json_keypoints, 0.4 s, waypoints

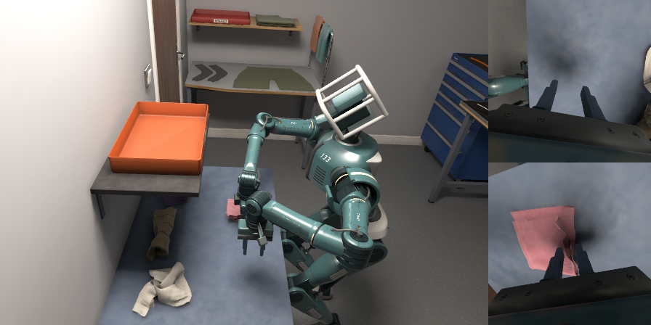R 413 88 46, 1 -19 -98, -6 98 -19, 24. L 391 352 121, 0 1 -100, 100 -5 0, 45. Base. Camera 488 1167 1028, -5 -83 -56, -100 2 6
{"right": {"points": [411.9, 111.6, 163.8, 414.3, 66.8, 50.4, 411.6, 109.9, 41.9]}, "left": {"points": [391.2, 350.8, 241.3, 423.1, 350.1, 121.2, 358.5, 353.7, 121.4]}, "base": [0.0, 0.0, 0.000]}

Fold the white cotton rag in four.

{"right": {"points": [412.8, 124.4, 179.2, 414.6, 102.1, 59.3, 411.9, 146.0, 59.1]}, "left": {"points": [389.5, 370.2, 246.6, 421.4, 369.5, 126.4, 356.7, 373.1, 126.7]}}
